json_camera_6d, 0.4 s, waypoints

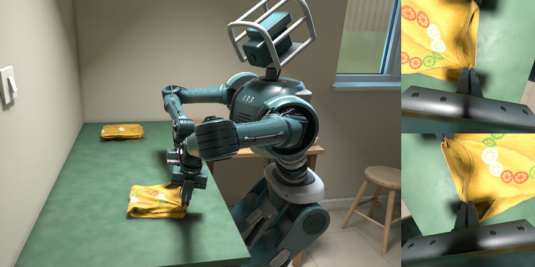R -76 182 1231, -10 98 18, -98 -6 -17, 2. L -50 226 1106, -15 89 44, 99 13 7, 3. Base. Camera 616, 3 -94 -33
{"right": {"position": [-0.076, 0.182, 1.231], "rotation": [0.155, 0.194, -0.969, -0.983, -0.064, -0.171], "gripper": 0.002}, "left": {"position": [-0.050, 0.226, 1.106], "rotation": [-0.006, -0.441, 0.897, 0.989, 0.130, 0.071], "gripper": 0.003}, "base": [0.000, 0.000, 0.000]}

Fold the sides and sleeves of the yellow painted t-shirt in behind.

{"right": {"position": [-0.051, 0.180, 1.241], "rotation": [0.155, 0.192, -0.969, -0.984, -0.052, -0.168], "gripper": 0.003}, "left": {"position": [-0.023, 0.225, 1.114], "rotation": [-0.009, -0.445, 0.896, 0.990, 0.120, 0.069], "gripper": 0.003}, "base": [0.000, 0.000, 0.000]}
